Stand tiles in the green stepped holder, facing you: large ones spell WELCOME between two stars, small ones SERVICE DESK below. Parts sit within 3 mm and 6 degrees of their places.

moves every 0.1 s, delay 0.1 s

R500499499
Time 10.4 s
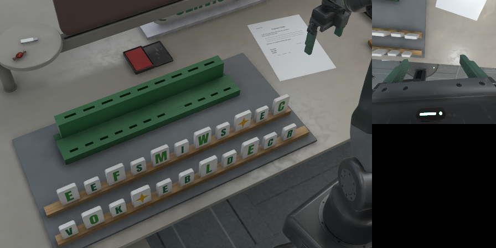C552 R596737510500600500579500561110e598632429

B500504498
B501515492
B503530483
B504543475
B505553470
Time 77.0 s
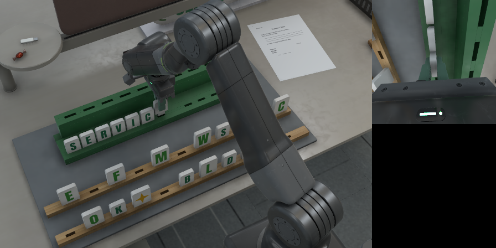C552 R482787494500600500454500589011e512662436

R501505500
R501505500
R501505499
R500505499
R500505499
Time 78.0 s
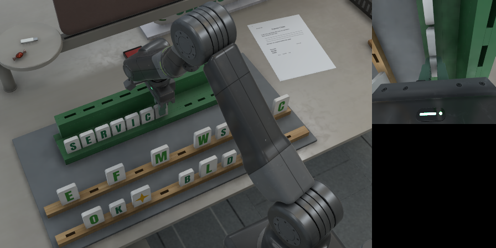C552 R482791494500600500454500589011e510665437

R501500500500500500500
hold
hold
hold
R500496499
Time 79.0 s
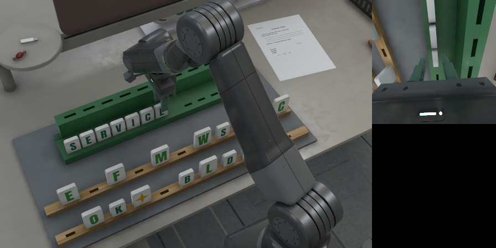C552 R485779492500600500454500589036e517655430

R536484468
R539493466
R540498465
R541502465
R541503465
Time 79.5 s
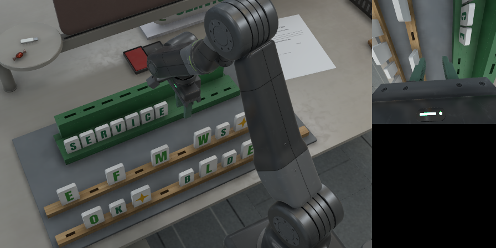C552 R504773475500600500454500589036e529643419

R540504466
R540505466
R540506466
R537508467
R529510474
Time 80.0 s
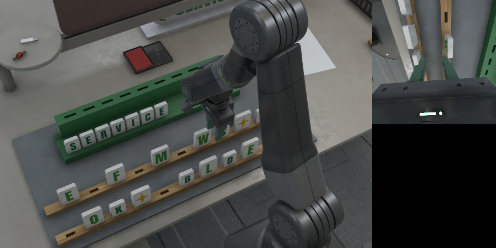C552 R525776457499600500454500589036e538637412

R519511483
R509506493
R503502498
hold
hold
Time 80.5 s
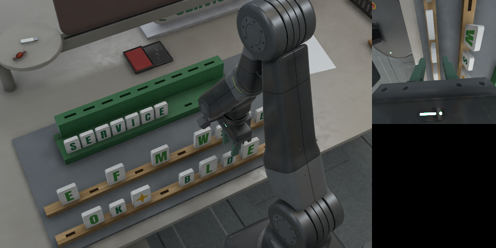C552 R532780451500600500454500589036e539637412

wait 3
R499500500
hold
hold
R501503499
R501517499
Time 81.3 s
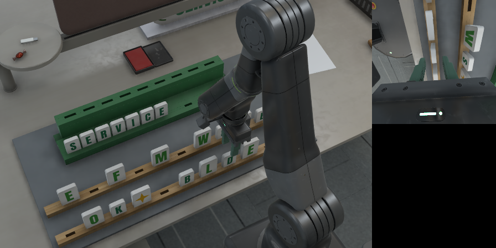C552 R531780451500600500454500589036e538637413

R500531500
R500533500
R500525499
R501513499
hold
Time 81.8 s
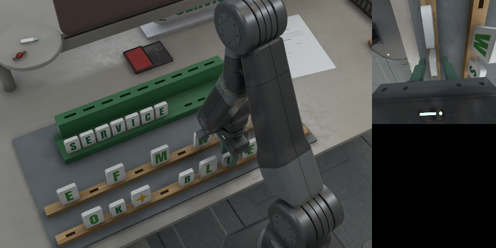C552 R531793451500600500454500589036e529646425

hold
hold
hold
R500500499500500500464
hold
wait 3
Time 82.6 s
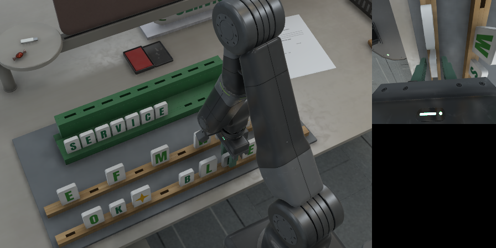C552 R531794451500600500454500589011e529646426

hold
R501497500
R501485500
R500470500
R497459505
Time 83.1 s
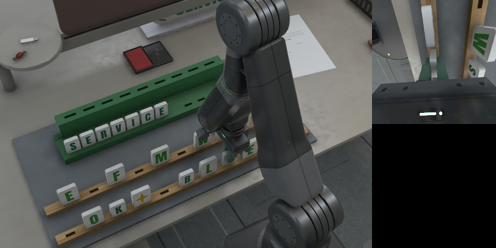C552 R531788451500600500454500589011e533642420

R494456511
R488461522
R483470532
R479482540
R477491543
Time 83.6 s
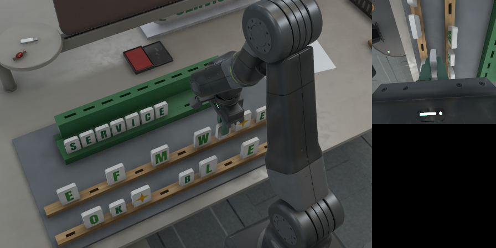C552 R524770464500600500454500589011e540636412

R476497544
R476501544
R477504544
R477507543
R477510542
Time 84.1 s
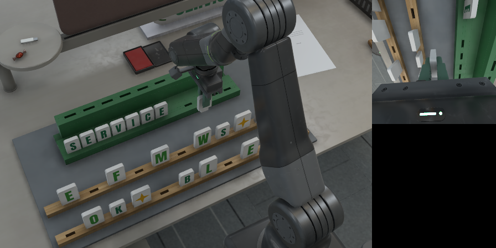C552 R512771488500600499454501589011e532646427

R478513541
R482522536
R486530528
R492529515
R497522504
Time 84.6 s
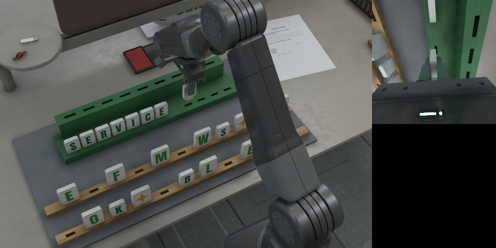C552 R503783505500600499454501589011e523660442

R500511499
hold
hold
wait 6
R500501499
R500504499
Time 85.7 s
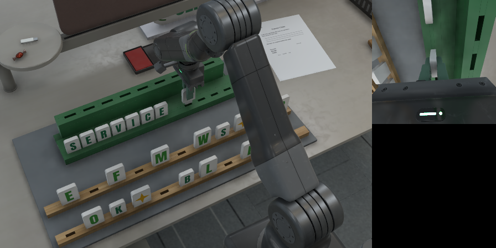C552 R503786505500600500454500589011e522662443

R501505499
R501505499
R501505499
R500505499
R500505499
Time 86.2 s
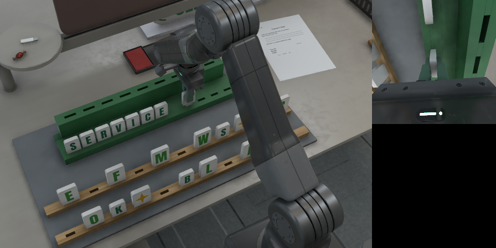C552 R503790505500600500454500589011e522663444

R500505499
R501505499
hold
hold
R500499499500500500525
hold
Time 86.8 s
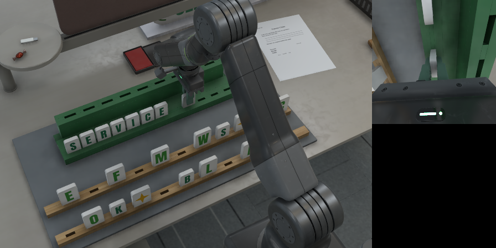C552 R503792505500600500454500589011e521664445

hold
hold
R501499500
R501490500
R501477500
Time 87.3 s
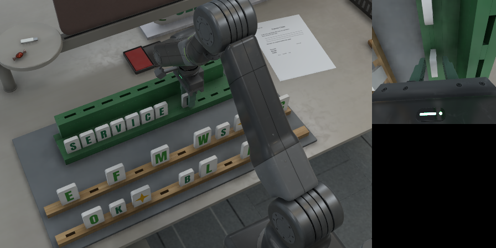C552 R503790505500600500454500589036e521664444

R508465497
R519459495
R534466491
R545479489
R551491488
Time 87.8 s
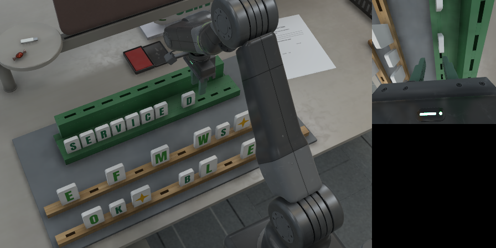C552 R516774502500600500454500589036e532652436

R553497487
R554501487
R554504487
R553506487
R552508487
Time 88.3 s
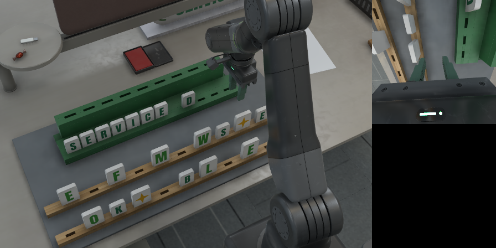C552 R544775495499600500454500589036e546646434

R544509489
R531511492
R517509495
R506504497
hold
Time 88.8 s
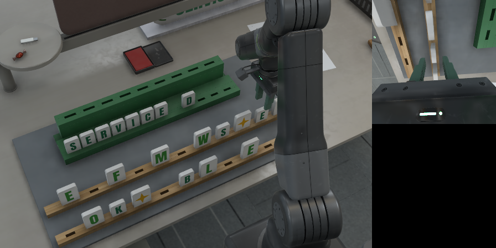C552 R558779492500600500454500589036e553647436

R500499499
hold
R500510499
R500527499
R500534499
R500529499
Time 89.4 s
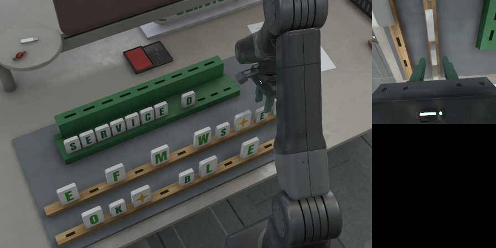C552 R558787491500600500454500589036e551652443

R500517499
hold
R500500499
hold
R500500499500499500464
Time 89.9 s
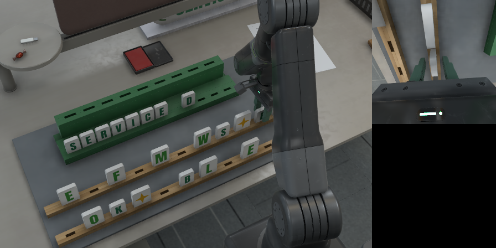C552 R558793492500600500454500589036e551654446

hold
hold
hold
hold
hold
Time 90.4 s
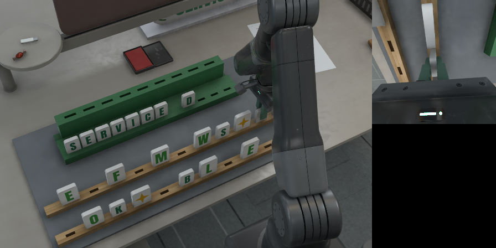C552 R558793492500600500453500588011e551654446

hold
R500490499
R500476499
R497463500
R492455502
R482457507
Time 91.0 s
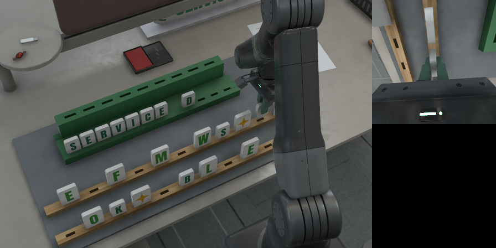C552 R558782492500600500453500589011e552647437

R471465511
R462477515
R457487517
R454496518
R454502518
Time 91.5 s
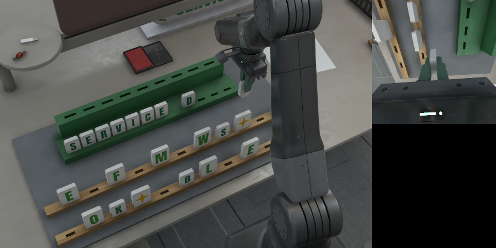C552 R540769499500600500453500588011e544646434

R455508518
R456512517
R460520515
R468529512
R480531508
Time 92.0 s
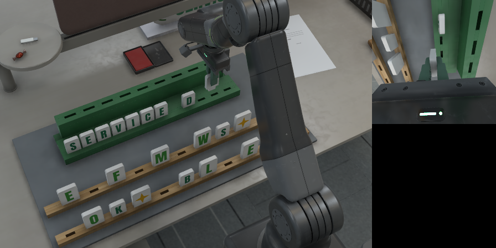C552 R517776509500600500453501588011e531657443

R492526503
R499516500
hold
hold
R501499499
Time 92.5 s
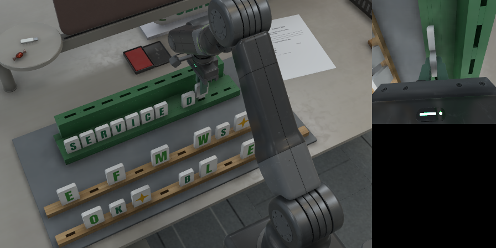C552 R513786510500600500453500588011e528662446

hold
R501500499
R501502499
R501504499
R501505500
R500505500
R500505499
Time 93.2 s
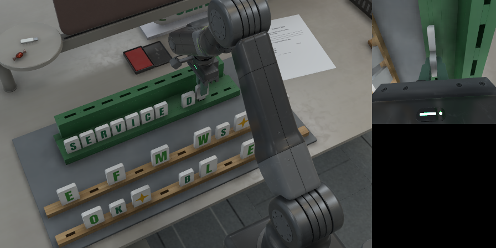C552 R514788511500600500453500588011e528663447

R500505499
R500505499
R500505499
R501504499
R501502499
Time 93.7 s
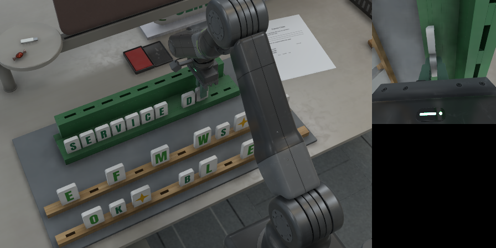C552 R513791510500600500453500588011e527665449

hold
hold
R500499499500500500525
hold
hold
hold
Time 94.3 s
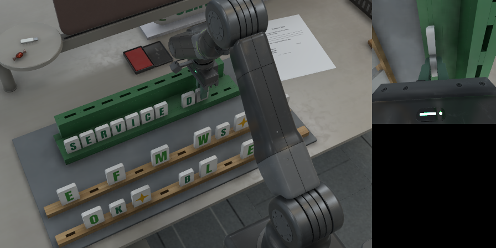C552 R513791510500600500453500588032e527665449

hold
hold
R501495500
R500482500
R501470497
R505465488
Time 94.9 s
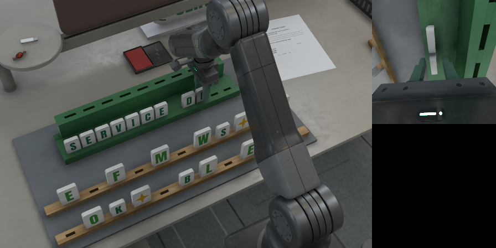C552 R513786511500600500453500588036e528661446

R510468478
R514477469
R516488462
R517497459
R518501458
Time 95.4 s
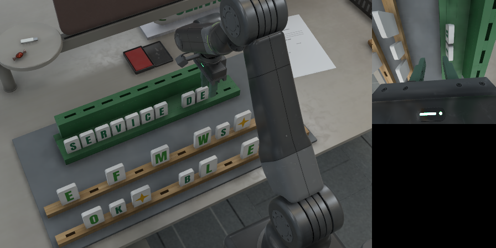C552 R520775496500600500453500589036e535648432

R518504458
R516506461
R512510470
R509510480
R505506490500501500500
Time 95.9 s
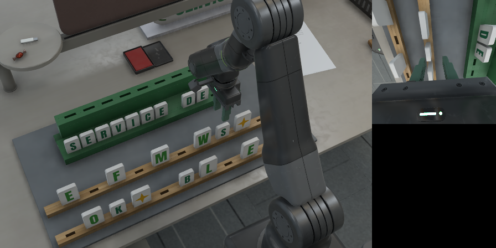C552 R527778477500600500453500588036e537643426

hold
hold
R500517500
R500533500
R500535500
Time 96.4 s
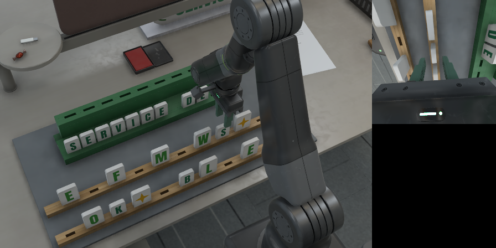C552 R528784476500600500454500589036e534647431

R500525499
R501513498
hold
hold
hold
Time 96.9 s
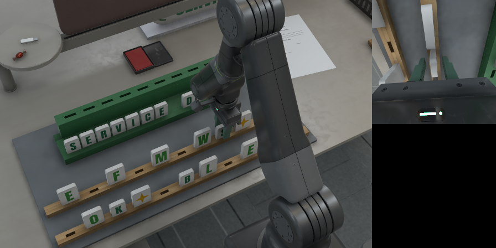C552 R528793476500600500454500589036e532651435

R500500500500500500464
hold
hold
hold
hold
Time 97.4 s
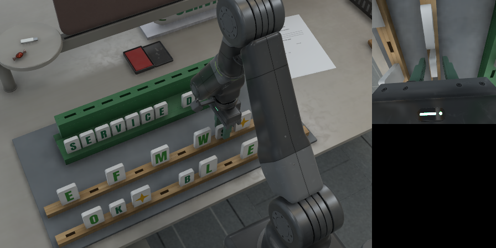C552 R528793476500600500454500589014e532651436

hold
R500497499
R500484499
R501470501
R501461512
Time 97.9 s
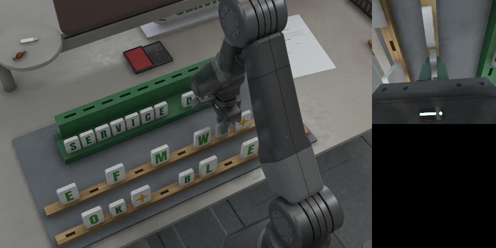C552 R528787476500600500454500589011e534648431

R500460525
R499465538
R500472545
R500477549
R499481549
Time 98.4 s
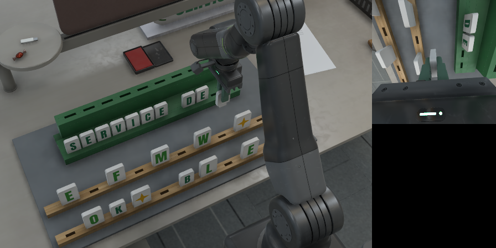C552 R528770496500600500454500589011e539646432

R496494548
R493509544
R490529531
R490542516
R493538506
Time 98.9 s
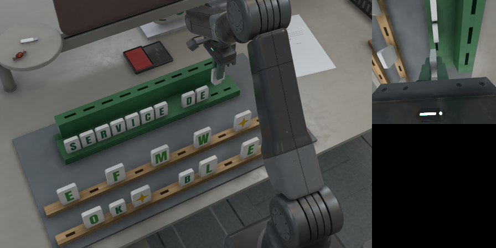C552 R524779515500600499454501589011e535659447

R497525501
R500512498
R501504498500499501500
hold
R500499499500500500500
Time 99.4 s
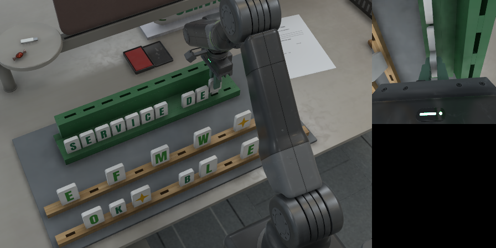C552 R524786516499600500453500588011e534663450

R500499499
hold
hold
R500501499
R500503499
R500504499
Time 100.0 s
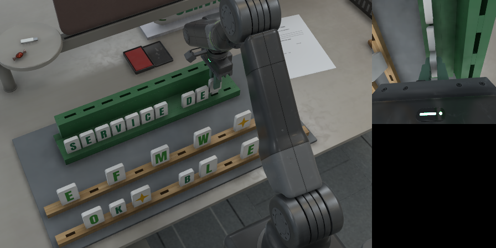C552 R524787516499600500454500589011e533663450

R501505499
R501505499
R500505499
R500505499
R500505499
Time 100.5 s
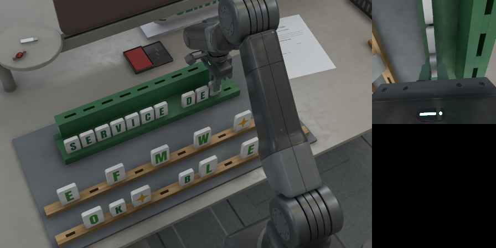C552 R524790516499600500454500589011e533665452

R500505500
R500503500
hold
hold
R500500499500500500525
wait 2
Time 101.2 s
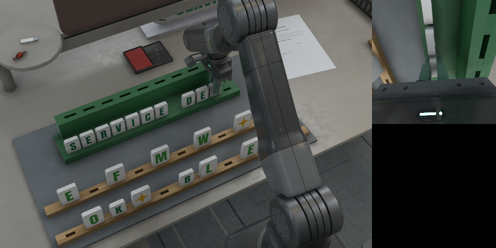C552 R524791516500600500454500589011e533666452

hold
hold
hold
R501495499
R501483499
R499470496
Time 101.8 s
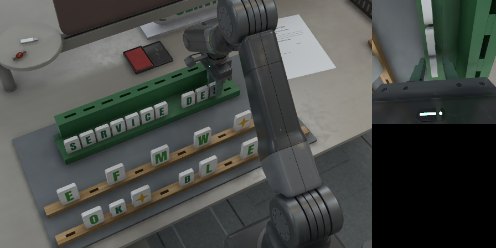C552 R524790516500600499454500589036e533664451

R491464486
R483467474
R477476463
R474485458
R472491456
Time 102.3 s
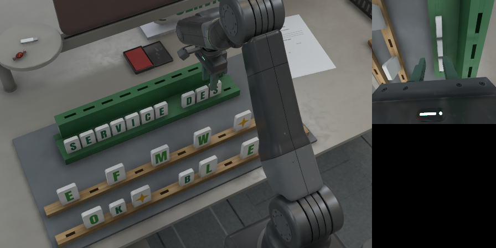C552 R516775504500600500454500589036e531652437

R472494455
R472496455
R473497455
R473498455
R472500455
